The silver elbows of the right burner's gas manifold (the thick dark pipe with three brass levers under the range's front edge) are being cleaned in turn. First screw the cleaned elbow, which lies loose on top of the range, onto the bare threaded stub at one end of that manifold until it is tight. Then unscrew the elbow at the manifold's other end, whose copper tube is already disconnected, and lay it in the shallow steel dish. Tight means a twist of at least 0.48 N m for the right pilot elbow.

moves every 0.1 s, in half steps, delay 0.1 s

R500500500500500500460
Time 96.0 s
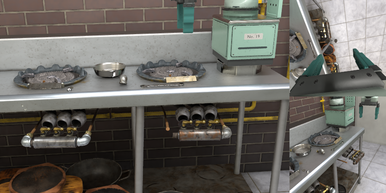C519 R530536501500600500507500400094e568440563

R492504507500506504460
R479512520501518511460
R457528542503536519466
R432542567505556529500
R416552584506570540500
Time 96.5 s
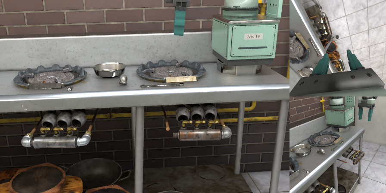C519 R521541509487599504482501402052e571440562

R411554592508576544500
R409556597512580543500
R409556601519580540500
R412554602526580536500
R415554603532580533500
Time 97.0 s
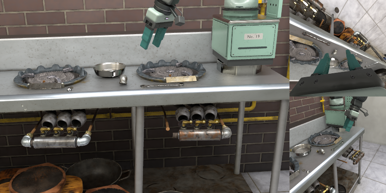C519 R498555534466587535423496436052e574455548

R422556599533576532500
R430558593530570527500
R441564580527556520500
R449570566521544514500
R466562546515528508500
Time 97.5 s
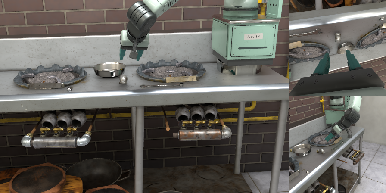C519 R481571556481568571402487485052e557490542

R478546530509516504500
R488528516504508503500
hold
R499502498500500500500
R500500500
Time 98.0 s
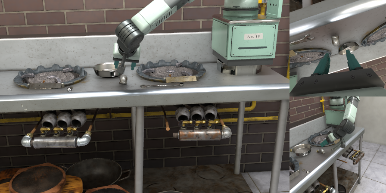C519 R478577560485564575401486493052e552499545

R500500500500500500496
R497506504
R498518508
R495536516502500499500
R495550523
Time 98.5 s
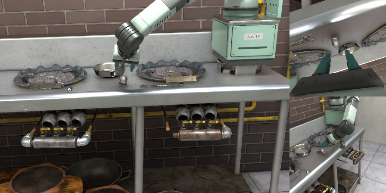C519 R477581562485564576401486493048e551502545

R491556525
R492552523500502500500
R494542519
R498526513
R497510504
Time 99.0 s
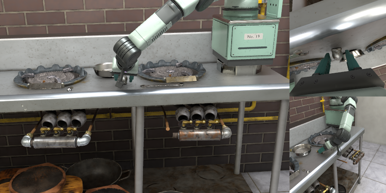C519 R476592567486563576401486494048e547511548

R498504501
hold
R500500500500500500460
R500500500500500500460
R500500500500500500460
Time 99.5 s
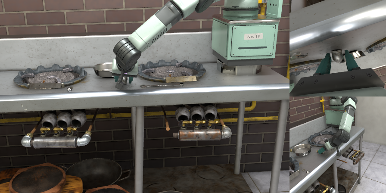C519 R476593568486564576401486494032e547511549

R500500500500500500468
hold
hold
R501488497497496499500
R503474494497492499500
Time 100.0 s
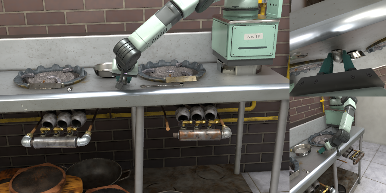C519 R476592568486564575401486493032e547510548

R507458480492482498500
R517454464485470494500
R527470440478452489500
R539492422472438486500
R549510405466428480500
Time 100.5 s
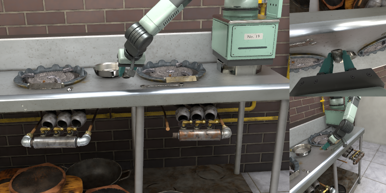C519 R481585556468576556408490462032e560488541

R551516402467424477500
R557518399470422471500
R558518402474424469500
R559520407477426467500
R558530414481426465500
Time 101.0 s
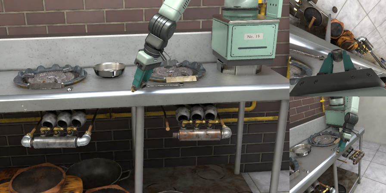C519 R496590531467594511449493414032e558470548

R552552436486434466500
R542578459489444472500
R535606481493454474500
R532624496497460477500
R528624505499468482500
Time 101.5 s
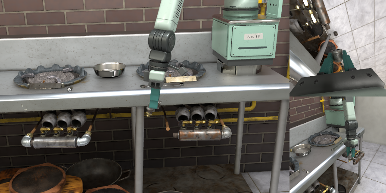C519 R507611521491599493494492400032e539483559

R524616507500476487500
R521596509501488493500
R516576509501496497500
R515556506
R509536504
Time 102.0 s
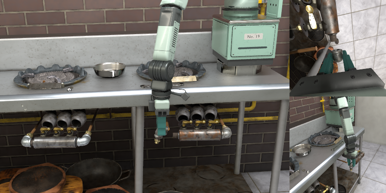C519 R512634522498600493505493400032e535504560

R504516503
hold
hold
hold
R507498501498500501500
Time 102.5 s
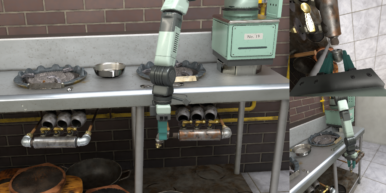C519 R513637523498600493505493400032e535506559

R517498502
R520498503498498501500
R516500500
R511500499
R507500501
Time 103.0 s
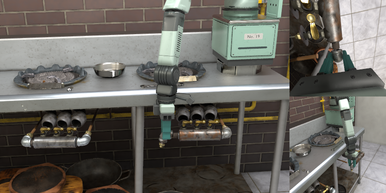C519 R517636523498600491506492401032e536504558

R503504501501500497500
R503508501501500493500
R504510500499500482500e466528541
R507508501499500473500e454542562
R507506501500502466500
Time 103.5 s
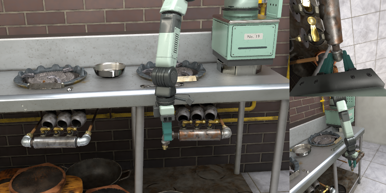C519 R518638523509599492505491401032e531509565

R509504500500502466500
R504500500498500476500
R502500499
hold
hold
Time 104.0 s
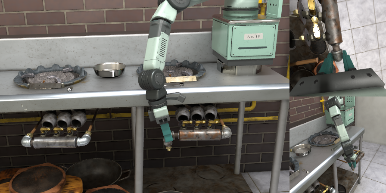C519 R519639523526596491503490401032e527517572

R503498501
R507498501502500499500
R505498502511500499500
R505498502520500498500
R502500504528500501500
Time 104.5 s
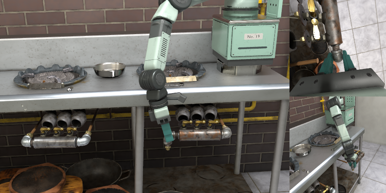C519 R520639523526597498503497400032e529518569

R502500504532500501500
R502500504534500500500
R500500504531500499500
R496500502521500500500
R494500501
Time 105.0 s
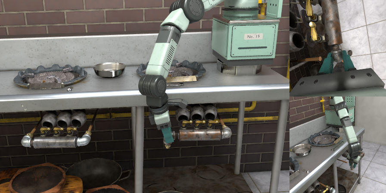C519 R520638524526594522503523403032e540528560

hold
hold
R496500500499500503510
R498504501501502502504
R489516506500516500500
